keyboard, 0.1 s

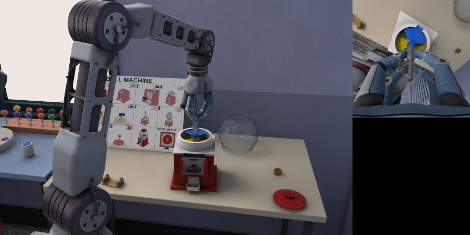R 65 476 1062, 0 100 0, 93 0 37, 10, tips 18 -13 146, 18 12 146, -18 6 143, -18 -7 144. Base. Camera 728, -1 41 91, 100 1 0

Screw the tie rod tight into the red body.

> a3 e12 x10 thumb 0 -1 2 index 0 2 1 middle 0 2 1 ring 0 -1 1
